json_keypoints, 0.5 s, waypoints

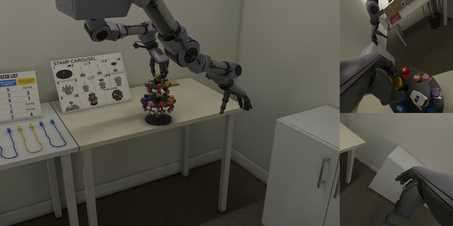R 604 17 991, 0 0 -100, 100 0 0, 96, tips 15 -12 123, 26 105 124, 5 106 125, -16 106 122, -40 102 103. L 447 432 1049, 0 4 -100, -29 96 4, 37, tips 15 -21 124, 23 -73 125, 5 -73 125, -11 -40 66, -27 -38 59. Base. Camera -342 -1100 1608, 45 80 -41, 87 -49 1
{"right": {"points": [604.4, 16.4, 1111.0, 546.4, 16.5, 991.1, 662.4, 16.5, 991.0], "thumb": [15.0, -12.1, 123.1], "index": [25.9, 105.4, 124.4], "middle": [5.0, 106.3, 125.3], "ring": [-16.1, 106.2, 121.7], "little": [-39.7, 102.0, 103.2]}, "left": {"points": [447.6, 426.8, 1168.8, 438.9, 459.2, 1050.1, 455.2, 404.9, 1047.7], "thumb": [15.0, -20.9, 124.2], "index": [22.8, -72.9, 125.3], "middle": [5.0, -72.5, 125.1], "ring": [-11.3, -40.0, 66.0], "little": [-27.0, -37.5, 59.4]}, "base": [0.0, 0.0, 0.000]}

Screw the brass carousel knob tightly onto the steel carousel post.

{"right": {"points": [604.1, 16.7, 1110.9, 546.0, 16.6, 990.9, 662.0, 16.7, 990.8]}, "left": {"points": [450.0, 428.1, 1168.6, 419.9, 436.0, 1049.3, 475.3, 424.1, 1048.0], "thumb": [14.8, -20.5, 124.2], "index": [22.4, -73.4, 125.3], "middle": [5.0, -72.4, 125.1], "ring": [-11.3, -40.0, 66.2], "little": [-27.4, -38.1, 58.8]}, "base": [0.2, 0.2, 0.000]}
